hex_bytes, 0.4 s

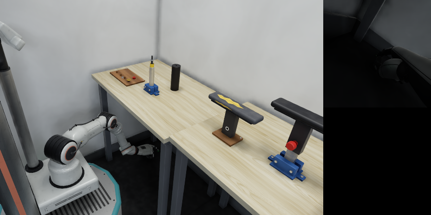R -44 1440 1510, 26 95 18, 82 -32 48, 0, tips 46 111 134, 41 159 171, 7 57 91, -14 54 83, -31 54 77. Base. Camera 1424, 2 53 85, 100 -4 0

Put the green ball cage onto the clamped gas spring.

7F77E37F1800800800FFC8008008007F97D980A800800800800800800800800800800800800
